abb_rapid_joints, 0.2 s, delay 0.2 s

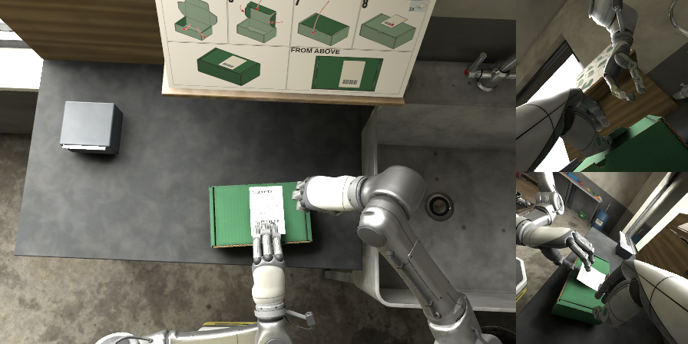R joints 40 46 -23 105 86 -84 -32, 620 -211 136, -2 3 -100, 19 98 3, 13, tips 16 36 134, 24 65 136, 6 65 135, -11 65 131. L joints 33 2 -76 84 -66 -90 93, 565 -116 102, 86 9 -50, -50 -5 -87, 17, tips 16 -33 134, 24 -66 136, 6 -67 135, -11 -67 131. Torso joints 723. Base. Camera 500 -84 1079, 20 0 -98, 1 -100 1
T_ROB_R: MoveAbsJ [39.6,45.7,-23.4,104.6,85.5,-83.8,-31.7], vmax, fine, tool0;
T_ROB_R: g_MoveTo 12.9;
T_ROB_R: Set_thumb [16.2,36.0,134.1];
T_ROB_R: Set_index [24.4,65.1,135.6];
T_ROB_R: Set_middle [6.4,65.1,135.4];
T_ROB_R: Set_ring [-11.2,65.4,131.3];
T_ROB_L: MoveAbsJ [32.5,2.3,-76.4,84.1,-66.1,-89.8,92.6], vmax, fine, tool0;
T_ROB_L: g_MoveTo 17.4;
T_ROB_L: Set_thumb [15.7,-33.1,134.1];
T_ROB_L: Set_index [24.4,-66.3,135.7];
T_ROB_L: Set_middle [6.2,-67.3,135.0];
T_ROB_L: Set_ring [-10.9,-67.5,130.8];
Set_torso [722.6];
Set_base [0.0,0.0,0.0];

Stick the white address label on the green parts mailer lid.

T_ROB_R: MoveAbsJ [39.6,45.6,-23.5,104.6,85.5,-83.8,-31.6], vmax, fine, tool0;
T_ROB_R: Set_thumb [15.9,35.9,134.1];
T_ROB_R: Set_middle [6.4,65.1,135.5];
T_ROB_L: MoveAbsJ [32.5,2.3,-76.3,84.2,-66.0,-89.7,92.4], vmax, fine, tool0;
T_ROB_L: g_MoveTo 16.5;
T_ROB_L: Set_thumb [15.7,-34.2,134.1];
Set_base [-0.2,0.0,0.0];
